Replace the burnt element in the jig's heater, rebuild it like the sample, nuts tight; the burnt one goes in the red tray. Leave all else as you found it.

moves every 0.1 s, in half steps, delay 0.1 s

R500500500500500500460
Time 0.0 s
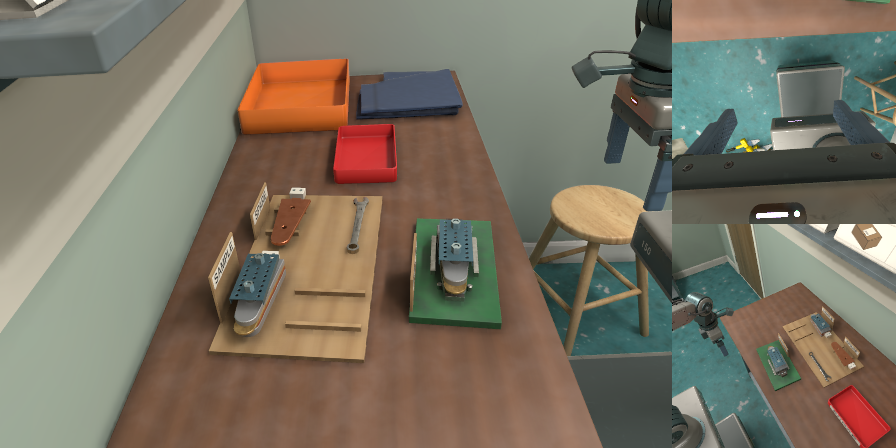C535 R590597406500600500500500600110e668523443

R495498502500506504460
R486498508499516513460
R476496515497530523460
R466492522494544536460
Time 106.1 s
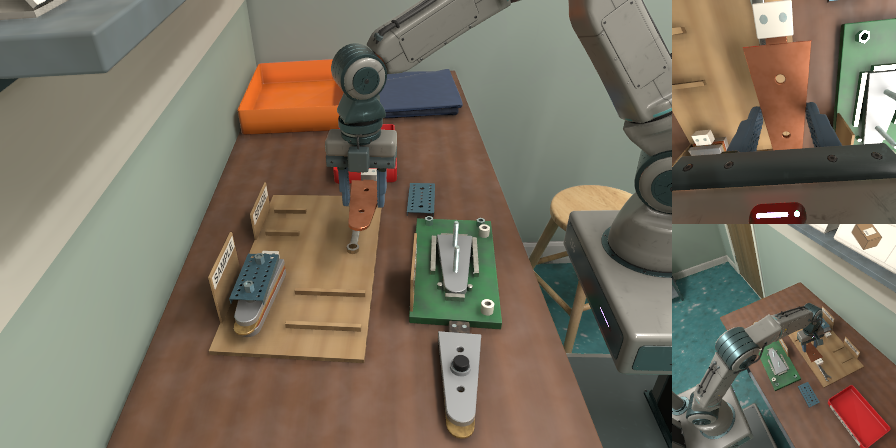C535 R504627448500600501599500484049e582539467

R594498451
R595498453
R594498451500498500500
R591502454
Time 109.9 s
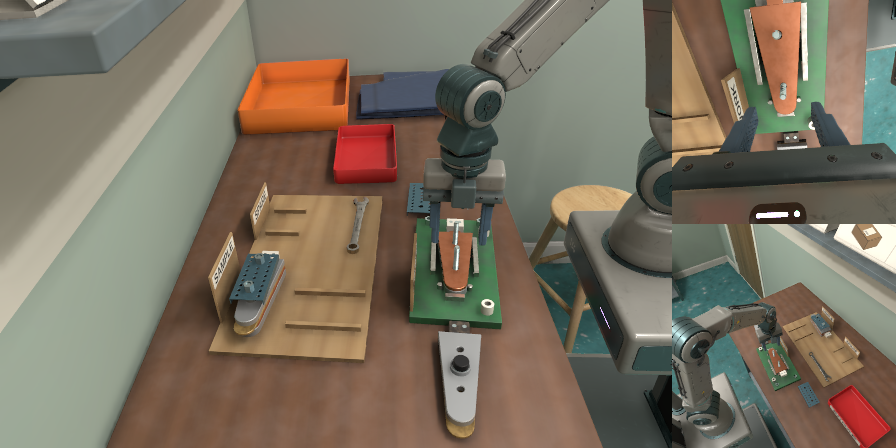C535 R537627417500600500599500484060e606526451

R484500393e431522489
R485500395e435526479
R485502395e439528468
R485502395e440530459
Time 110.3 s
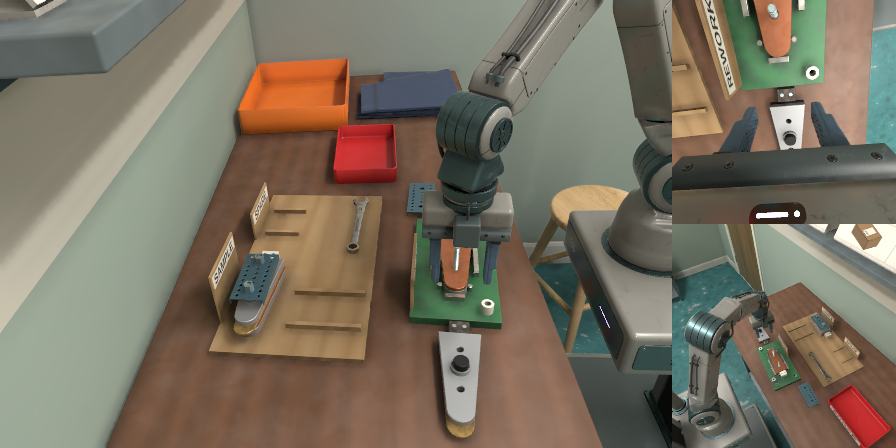C535 R534627395500600501599500484060e592531448

R484504397e442532454
R487522407e444536453
R490544425e450538457
R494556457
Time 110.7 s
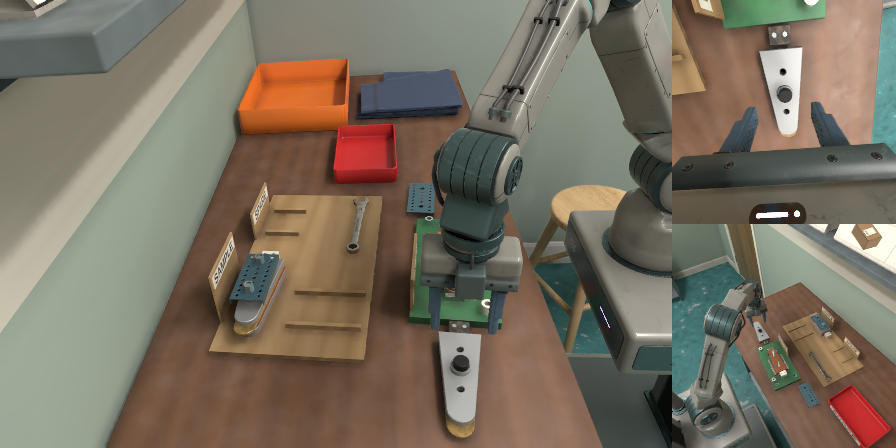C535 R531629373500600501599500484060e579538439

R498554486
R500534500
hold
R501500502
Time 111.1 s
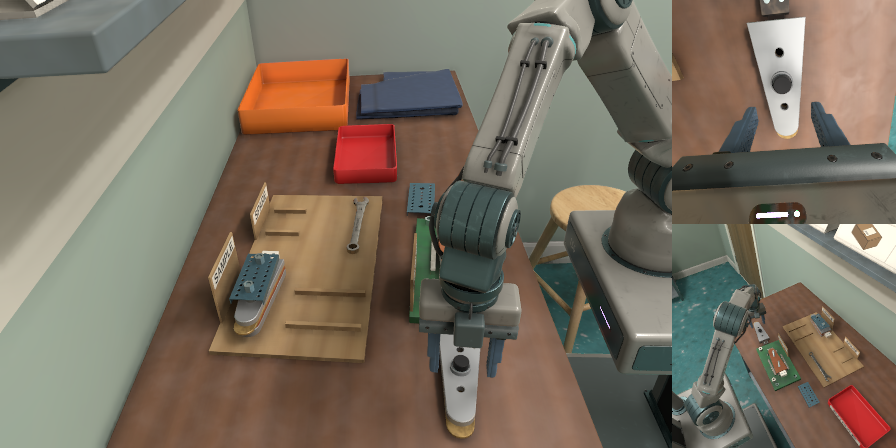C535 R530639368500600501599500484060e573543434

hold
hold
hold
R500522500
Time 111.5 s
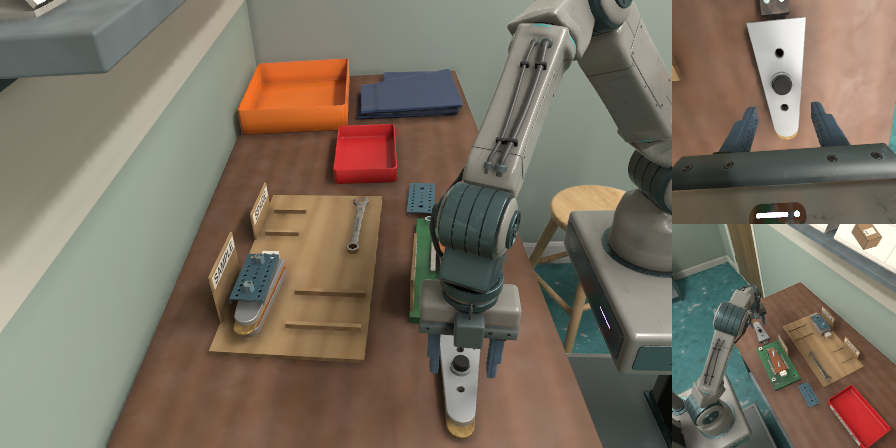C535 R530639368500600500599500484060e573543434

R501542502
R500548500
R500540500
R500526500
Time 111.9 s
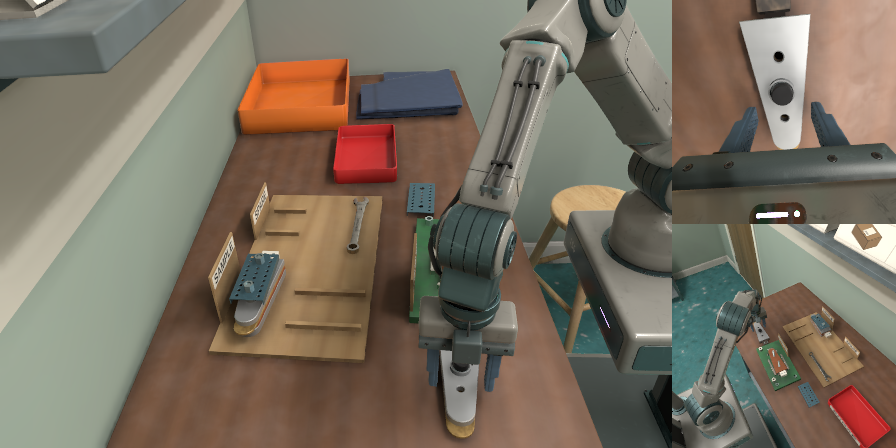C535 R530647368500600500599500484060e571545433

hold
hold
R500500500500500500479
hold
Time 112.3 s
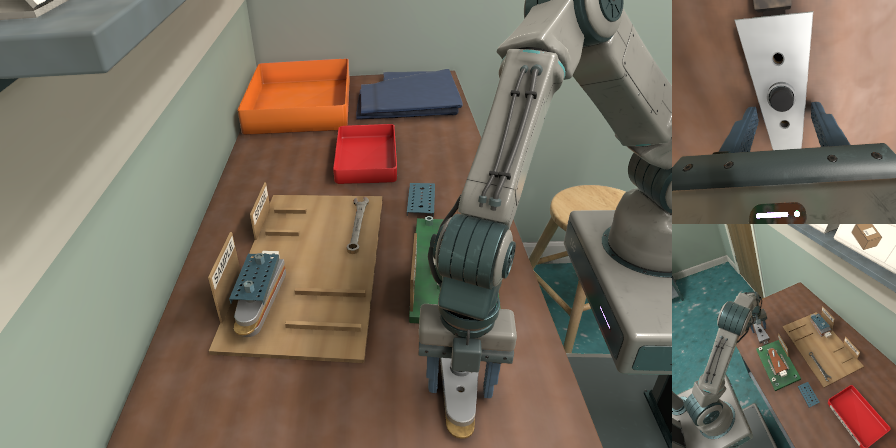C535 R530650368500600500599500484060e570546432

hold
hold
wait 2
R500480500e504496509
R500458500e513488514
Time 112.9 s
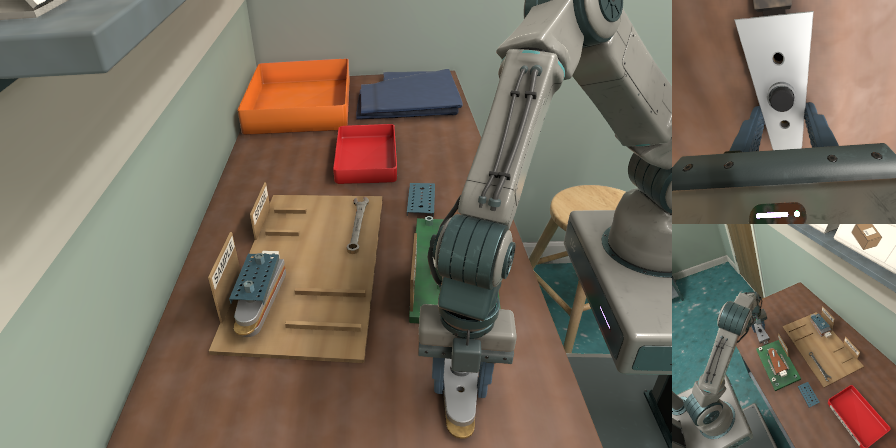C535 R530650368500600500599500484045e570546432

R501428502e524476515
R502408505e534470517
R503412527500500500500
R506432552
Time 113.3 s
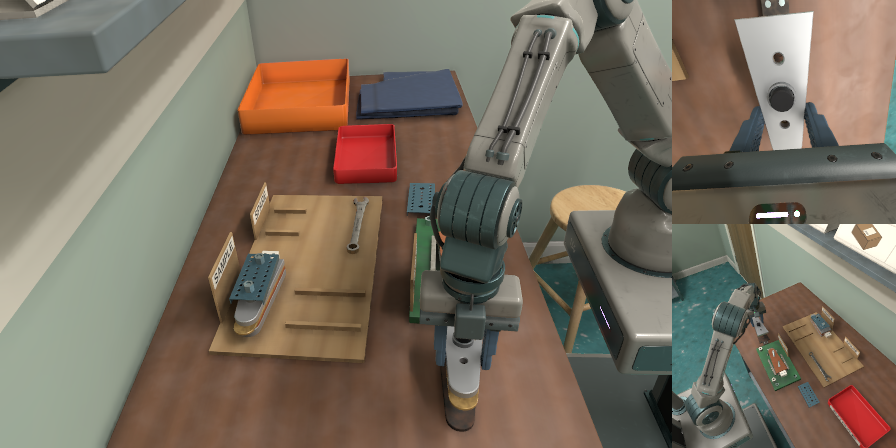C535 R530634369500600500599500484045e575542435

R511462578
R515484596
R515496605
R516498607e557472542
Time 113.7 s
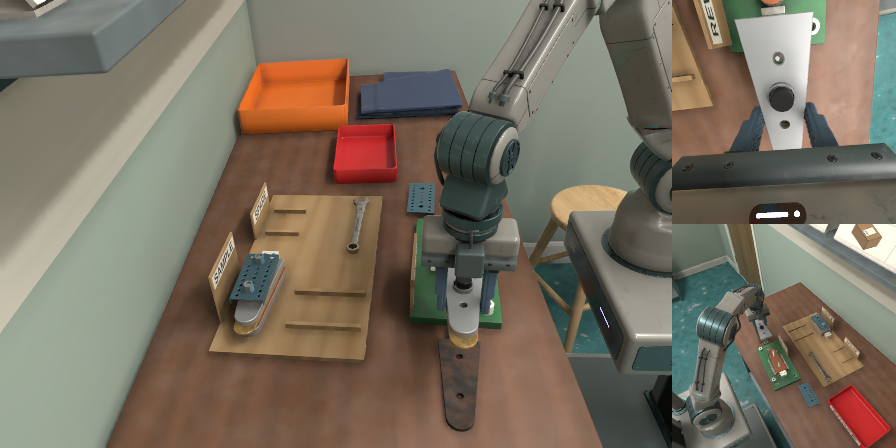C535 R533627389500600500599500484045e590532446

R515500605
R513498606
R515498605
R515500601
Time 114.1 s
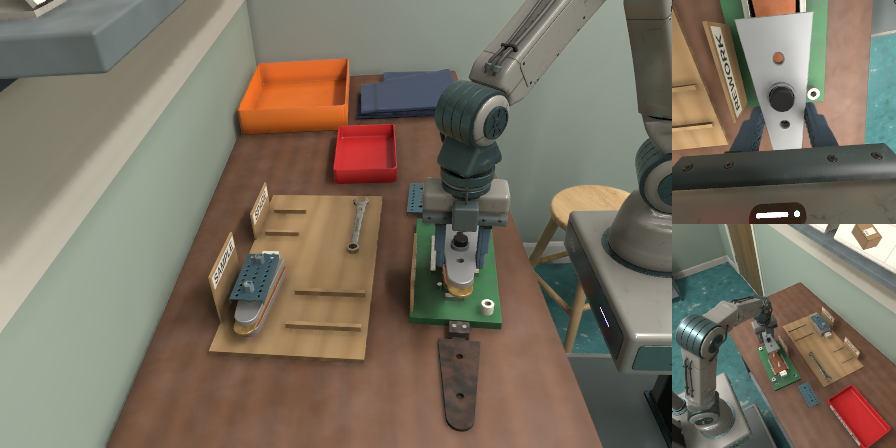C535 R536627409500600500599500484045e599528451

R511510583502498499500
R507516558
R505512531
hold
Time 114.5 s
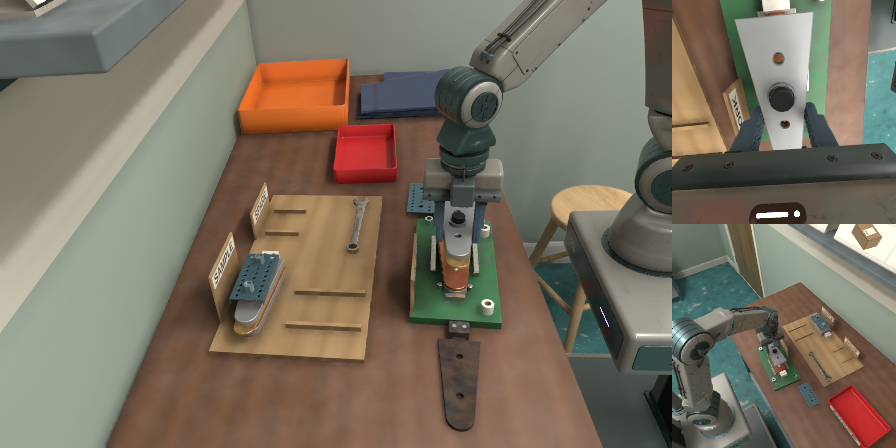C535 R538630424500600500599500485045e608526452

hold
hold
R498504501
R500508500
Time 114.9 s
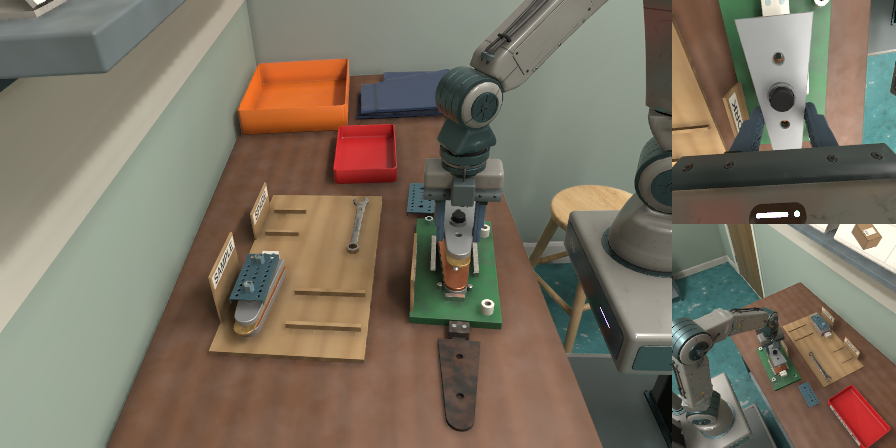C535 R538630425500600500599500485045e608526452

R500512500
R500512500
R500512500
R500510500
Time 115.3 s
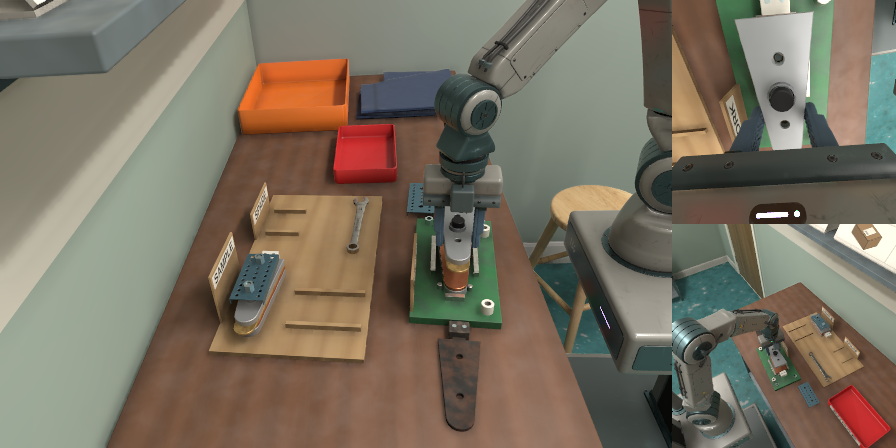C535 R538633425500600500599500484045e606526453

hold
hold
hold
R500518500
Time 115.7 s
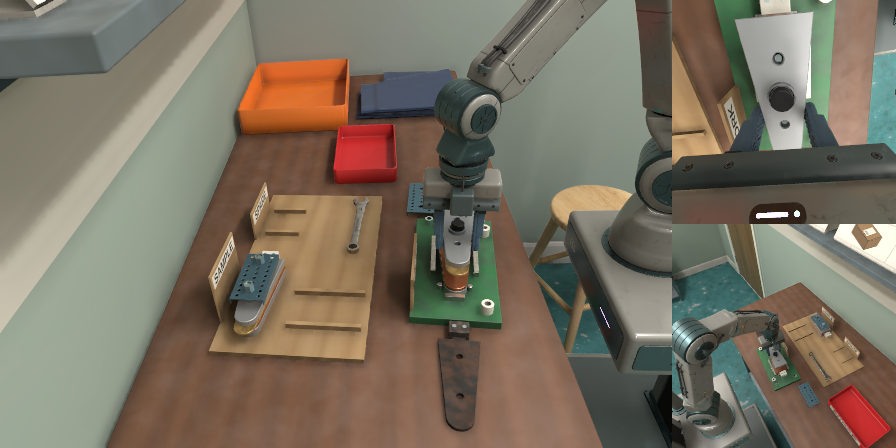C535 R538634425500600500599500485045e605527453

R500536500
R500542500
R501534502e473510514
R501520502
